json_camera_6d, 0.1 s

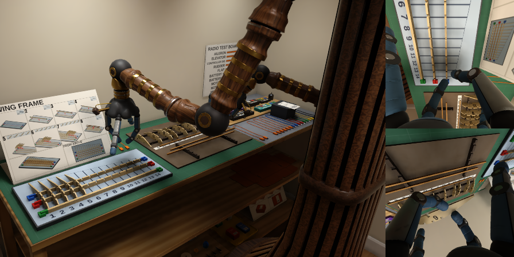R 100 -75 1553, -69 57 44, -70 -68 -22, 17, tips 0 -18 163, 132 0 169, 0 18 163, -122 0 175. L -280 43 1325, -5 91 40, -100 -7 4, 16, tips 0 17 179, 146 0 157, 0 -18 179, -145 0 159. Base. Camera 1483, 5 -91 -40
{"right": {"position": [0.100, -0.075, 1.553], "rotation": [-0.178, 0.462, -0.869, -0.700, -0.680, -0.218], "gripper": 0.017, "thumb": [0.000, -0.018, 0.163], "index": [0.132, 0.000, 0.169], "middle": [0.000, 0.018, 0.163], "ring": [-0.122, 0.000, 0.175]}, "left": {"position": [-0.280, 0.043, 1.325], "rotation": [-0.061, 0.398, -0.915, -0.997, -0.071, 0.035], "gripper": 0.016, "thumb": [0.000, 0.017, 0.179], "index": [0.146, 0.000, 0.157], "middle": [0.000, -0.018, 0.179], "ring": [-0.145, 0.000, 0.159]}, "base": [0.000, 0.000, 0.000]}

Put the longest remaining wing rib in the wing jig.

{"right": {"position": [0.096, -0.078, 1.563], "rotation": [-0.164, 0.470, -0.867, -0.600, -0.746, -0.291], "gripper": 0.002, "thumb": [0.000, -0.014, 0.160], "index": [0.132, 0.000, 0.169], "middle": [0.000, 0.013, 0.159], "ring": [-0.121, 0.000, 0.175]}, "left": {"position": [-0.280, 0.043, 1.325], "rotation": [-0.060, 0.397, -0.916, -0.997, -0.072, 0.035], "gripper": 0.016, "thumb": [0.000, 0.017, 0.179], "index": [0.146, 0.000, 0.158], "middle": [0.000, -0.018, 0.179], "ring": [-0.146, 0.000, 0.157]}, "base": [0.000, 0.000, 0.000]}
